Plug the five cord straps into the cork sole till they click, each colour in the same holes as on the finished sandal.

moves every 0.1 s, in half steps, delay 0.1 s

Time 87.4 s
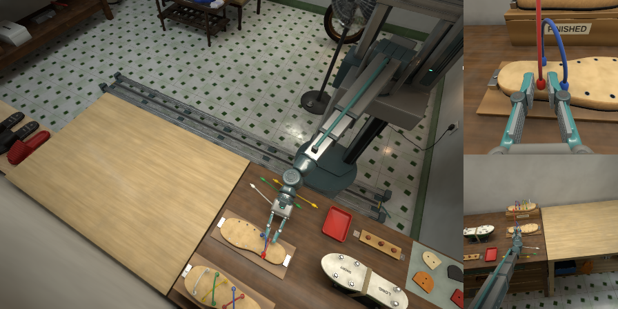C557 R532723306459526413410500543018e572700373

R517474545503498510524
R507444554512490541500
R490418550523480575500
R473408532530472601500
R467410519533468611500
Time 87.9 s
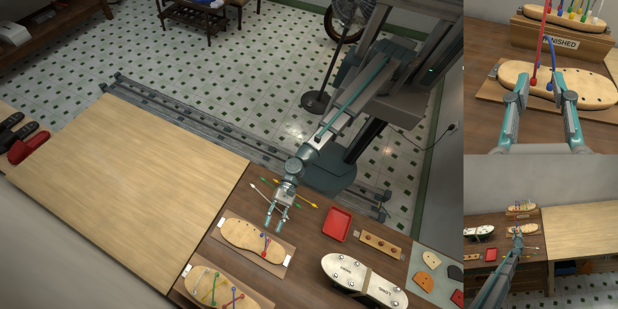C557 R532711315459521411412464532042e573692382

R467422507534466613500
R468432499531464615500
R472444489527462615500
R474452484523460614500
R479460477519458614500
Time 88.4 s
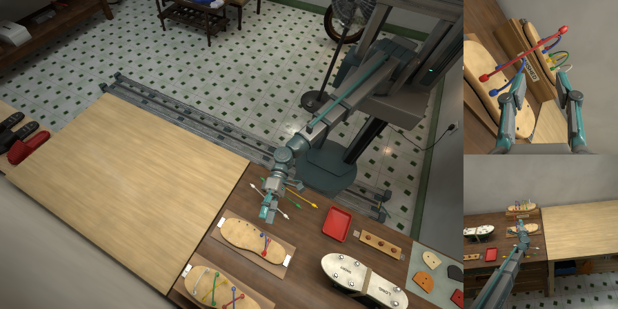C557 R526697315470511405467406500042e562685384

R481466471517458613500
R484472464510458613500
R486478458505456611500
R488480453499454609500
R490484449494452607500
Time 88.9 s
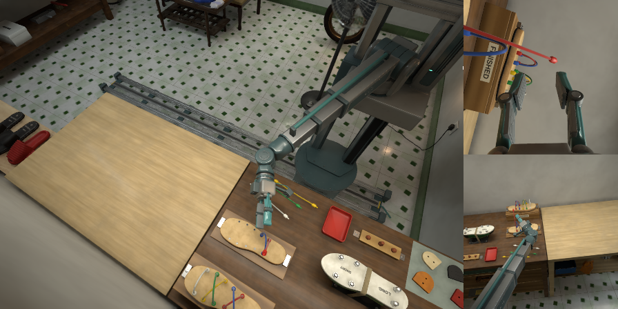C557 R522691307497504400549413495042e544684379

R493486450491456597500
R494490455488460583500
R496494471490474554500
R498496484494486528500
hold
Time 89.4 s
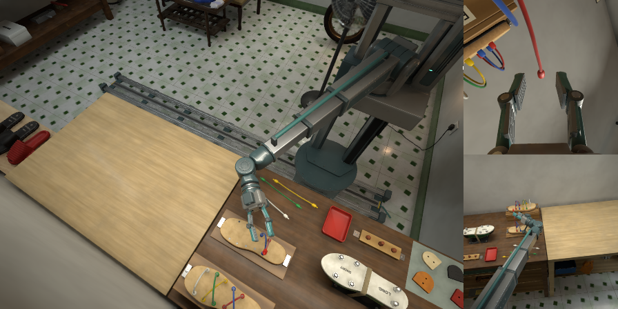C557 R521689299520502402586451517042e529683369

hold
hold
hold
hold
hold
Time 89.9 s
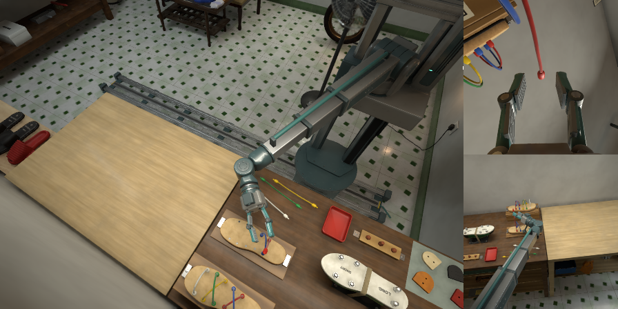C557 R521688299521502402586452517042e529683369

hold
hold
hold
hold
hold
